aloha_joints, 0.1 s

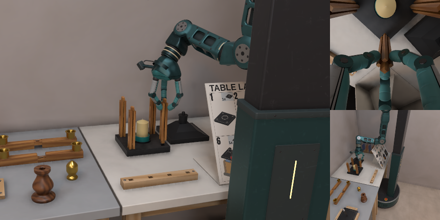R joints -29 -2 103 40 -95 102, 304 203 922, 0 0 -100, 38 -92 0, 19, tips 0 -18 152, 15 9 152, -16 9 152. Torso joints 845. Base. Camera -1012 539 1350, 92 -24 -31, -23 -97 5
[-0.504, -0.038, 1.804, 0.692, -1.652, 1.779, 0.13, 0.000, -0.018, 0.152, 0.015, 0.009, 0.152, -0.016, 0.009, 0.152, 0.845, 0.000, 0.000, 0.000]

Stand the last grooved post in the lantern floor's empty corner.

[-0.503, -0.037, 1.785, 0.692, -1.642, 1.761, 0.03, 0.000, -0.014, 0.151, 0.008, 0.005, 0.149, -0.009, 0.006, 0.149, 0.845, 0.000, 0.000, 0.000]
